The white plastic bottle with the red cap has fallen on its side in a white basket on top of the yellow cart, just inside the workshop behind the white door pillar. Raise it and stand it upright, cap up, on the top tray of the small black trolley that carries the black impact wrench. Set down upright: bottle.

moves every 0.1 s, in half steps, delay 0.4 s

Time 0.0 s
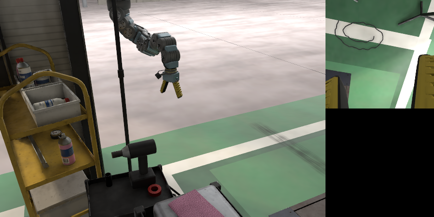C526 R506648595500600500424500566092e481591646

hold
B500500503
B500500509
B500500518
B500500528
B500500538
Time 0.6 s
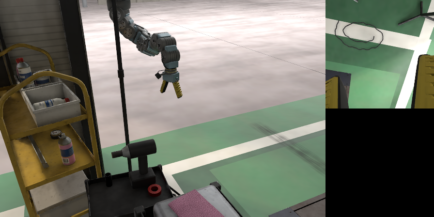C526 R506648595500600500425500566092e481591646

B500500546
B500500553
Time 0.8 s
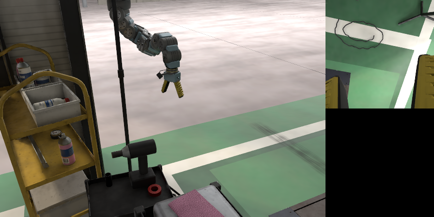C526 R508648596500600500424500565092e482591646

B500500559
B500500565
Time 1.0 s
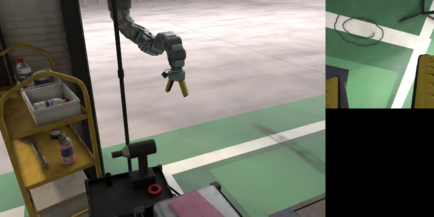C526 R516648600500600500420500560092e486591648

B500500570
B500500574
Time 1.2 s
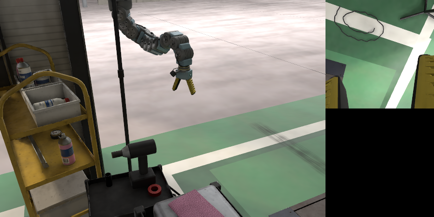C526 R528648606500600500416500554092e493591651

B500500576
B500500578
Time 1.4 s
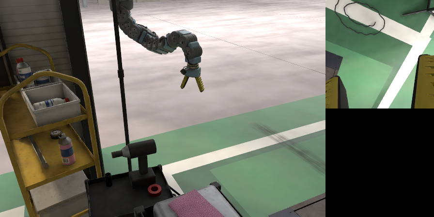C526 R537648613500600500412500548092e502591656

B500500579
B500500578
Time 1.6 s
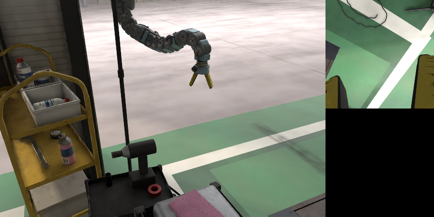C526 R555648627500600500407500535092e512591663

B500500577
B500500574
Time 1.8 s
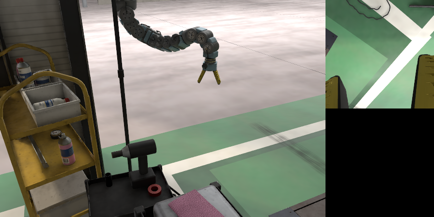C526 R569648642500600500403500524092e522591672

B500500570
B500500565
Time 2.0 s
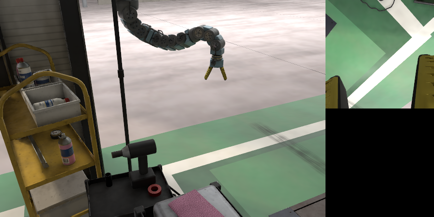C526 R579648654500600500401500515092e530591683

B500500560
B500500553
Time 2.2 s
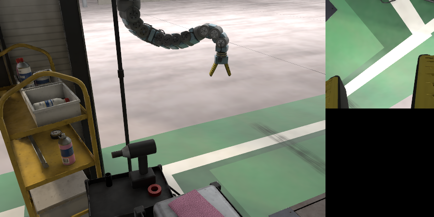C526 R591648675500600500400500500092e538591694

B500500545
B500500537
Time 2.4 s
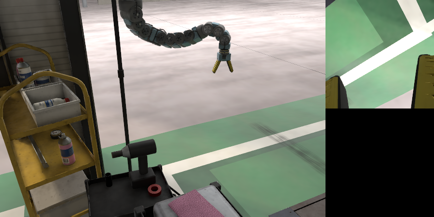C526 R598648692500600500401500489092e543591705

B500500529
B500500520
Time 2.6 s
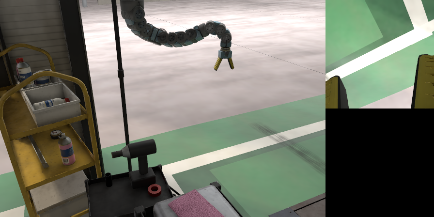C526 R603648706500600500402500480092e547591715

B500500510
B503500505
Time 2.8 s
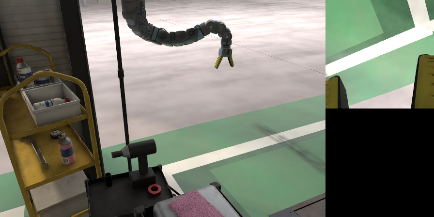C526 R605648717500600500403500474092e549591722

B513501509
B526502520
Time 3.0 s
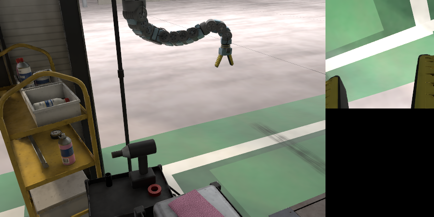C526 R606648722500600500404500471092e550591727

B539503531
B549502539
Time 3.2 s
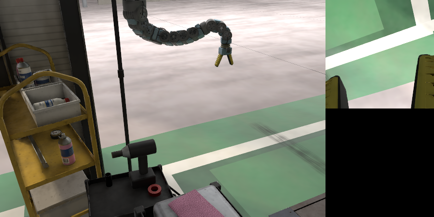C526 R607648725500600500405500469092e551591729

B556501545
B560500548
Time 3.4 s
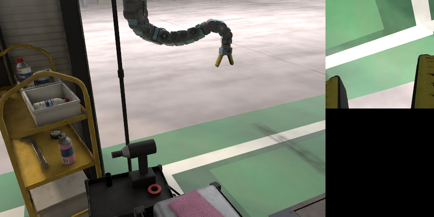C526 R608648725500600500406500467092e552591729

B560497548
B556495545
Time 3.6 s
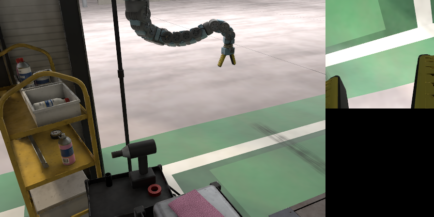C526 R613648725500600500407500462092e556591726

B549494540
B539493533
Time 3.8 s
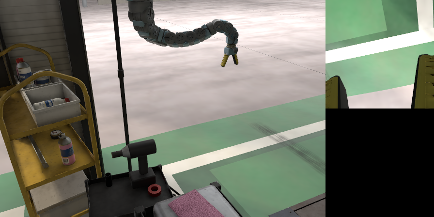C526 R618648725500600500410500456092e561591722

B528495524
B515497513
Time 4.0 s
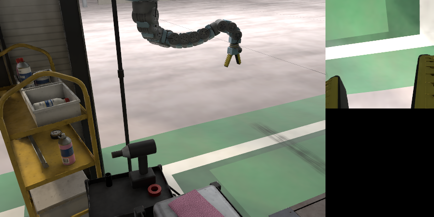C526 R623648725500600500414500449092e566591718

hold
hold
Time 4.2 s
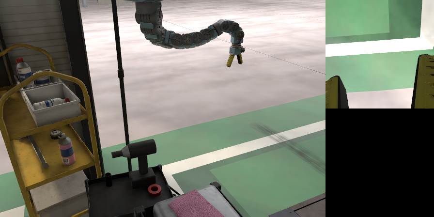C526 R626648725500600500417500444092e571591714

hold
hold
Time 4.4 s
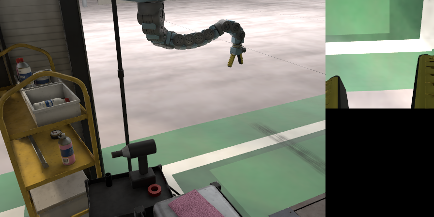C526 R628648725500600500419500441092e573591712

hold
hold
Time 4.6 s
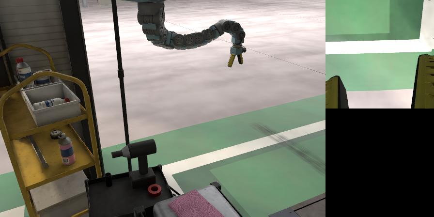C526 R627648725500600500419500441092e573591712

E496500
E482499
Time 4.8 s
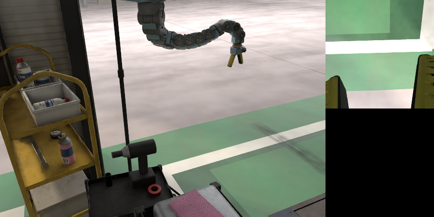C526 R627648725500600500419500441092e573591712

E460498
E433496
E406495
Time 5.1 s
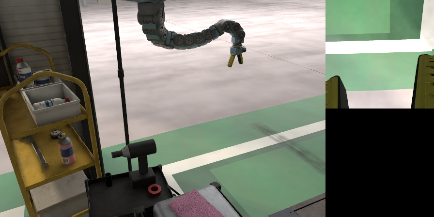C526 R627648725500600500419500441092e573591712

E382494
E362493
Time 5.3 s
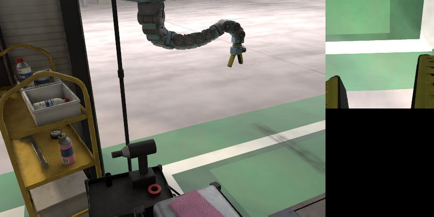C526 R627648725500600500419500441092e573591712

E346492
E335491
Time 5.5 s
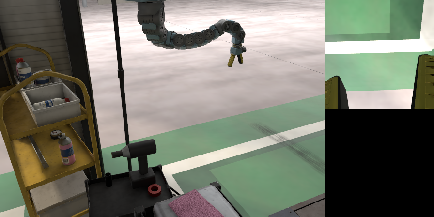C526 R627648725500600500419500441092e573591712

E329490
E329490
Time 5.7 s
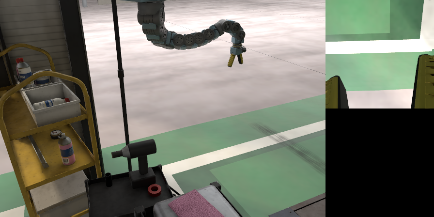C526 R627648725500600500419500441092e573591712

E335491
E346492
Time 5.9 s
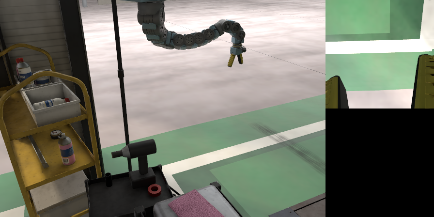C526 R627648725500600500419500441092e573591712

E361493
E382494
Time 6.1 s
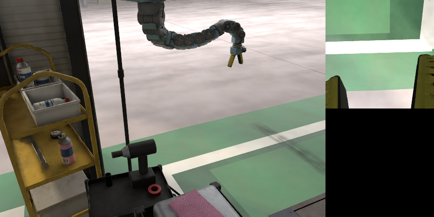C526 R627648725500600500419500441092e573591712

E406495
E434496
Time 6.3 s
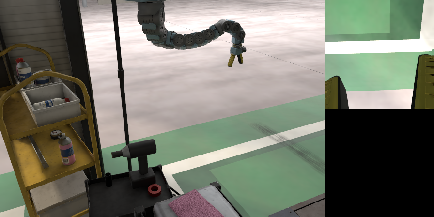C526 R627648725500600500419500441092e573591712

E462498
hold
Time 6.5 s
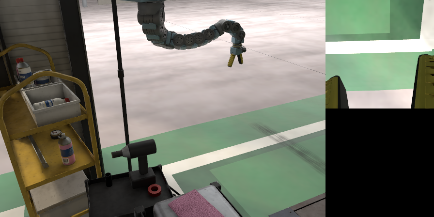C526 R627648725500600500419500441092e573591712

hold
hold
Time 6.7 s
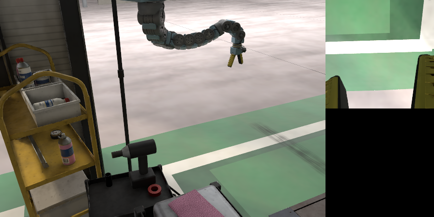C526 R627648725500600500419500441092e573591712

hold
hold
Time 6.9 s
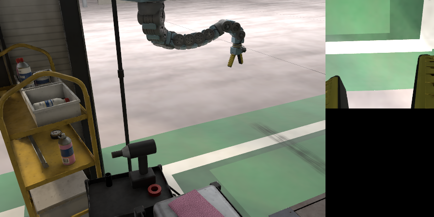C526 R627648725500600500419500441092e573591712

hold
R513510482493502498500
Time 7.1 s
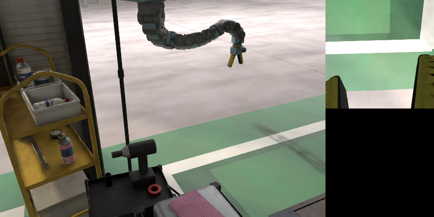C526 R627648725500600500419500441092e573591712

R530522461486504496500
R544528444479508494500e524514514
R553530432474510490500e519498533
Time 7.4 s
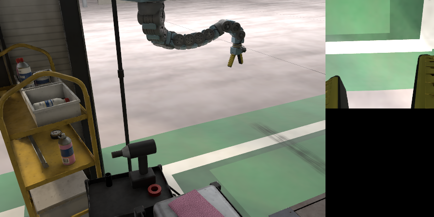C526 R627648725500600500419500441092e573591712

R557532415467508491500e526494533
R557534395458508490500e534514516
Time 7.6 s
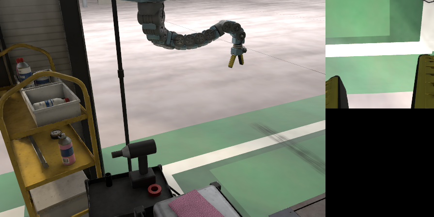C526 R629650722501600496418499442092e574592712

R555528384453508489500e535530502
R545526381451508491500e537532495
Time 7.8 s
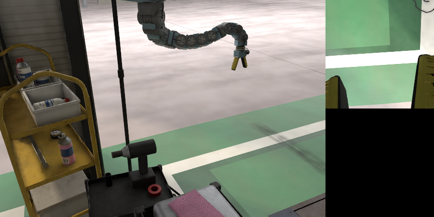C526 R635653716503599488416496445092e576594713

R536518386451506491500e531530493
R527514393454506491500e523532487
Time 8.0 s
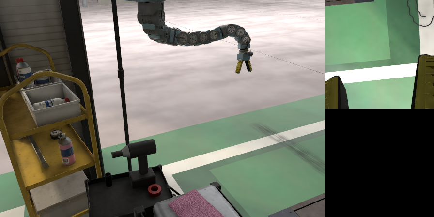C526 R641657706505597475415491449092e580593717

R515512398456506490500e516544482
R506510400457508488500e506552475
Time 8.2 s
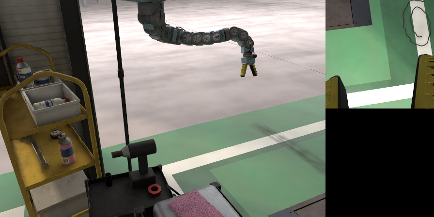C526 R646660696506592462413486453092e585595717

R498510402459510487500
R489506401461510483500
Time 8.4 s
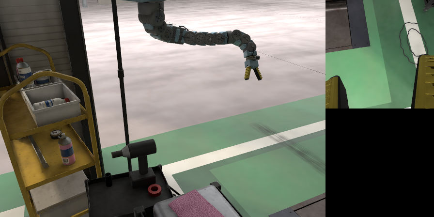C526 R650662680507581442411479460092e589597717

R479502404462510479500
R468504413468510480500
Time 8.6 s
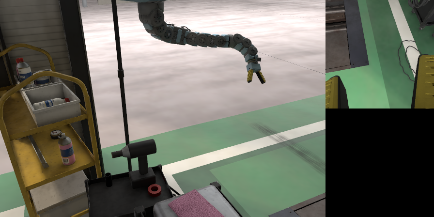C526 R652663669508570429409476466092e591601714

R467500424475510482500
R466496435482508484500
